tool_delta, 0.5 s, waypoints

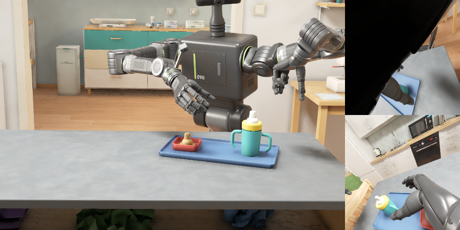R 122 364 1595, 85 47 -24, -28 0 -96, 90, tips 15 -6 125, 21 99 125, 4 100 125, -12 100 121, -28 100 105. L 375 328 1581, 0 100 0, 49 0 -87, 90, tips 15 6 125, 23 -99 126, 6 -100 126, -10 -40 66, -21 -40 59. Base. Camera 530, 1 25 97, 100 -2 0

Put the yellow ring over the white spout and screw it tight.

R500500499500500500499t501500500i500500500m500500500r500500500l500500500 L500500500500500500501t501500500i500500500m500500500r500500500l500500500 B500500500
